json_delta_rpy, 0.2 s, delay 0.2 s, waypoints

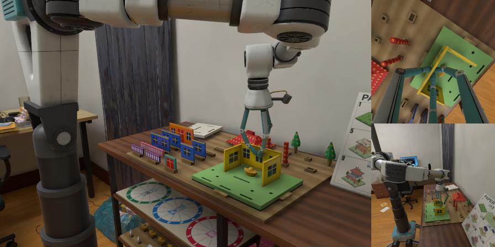R 530 -249 94, 5 -1 -100, -100 -2 -5, 2, tips 0 -12 199, 4 3 200, -5 3 199. Base. Camera -210 -776 432, 62 74 -26, 76 -65 -4

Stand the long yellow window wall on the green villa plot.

{"arm": {"position": {"x": -0.5, "y": 0.2, "z": -7.3}, "grip": 0.02, "thumb": {"thumb_x": 0.0, "thumb_y": -1.3, "thumb_z": 0.0}, "index": {"index_x": 1.2, "index_y": 0.5, "index_z": 0.0}, "middle": {"middle_x": -1.1, "middle_y": 0.6, "middle_z": 0.0}}, "base": {"forward": 0.0, "left": 0.3, "turn_left": 0.0}}
